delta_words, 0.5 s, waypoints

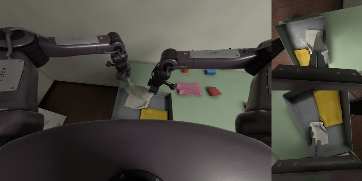R 109 555 288, -9 99 4, -37 0 -93, 3. L -67 538 360, 10 99 -4, 36 0 93, 2. Base. Head 0 62. Camera 845, 0 88 47, 100 0 0

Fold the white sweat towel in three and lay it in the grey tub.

R right 0 tipaway 0 close 3 L away 1 tipaway 0 close 2 B500500500
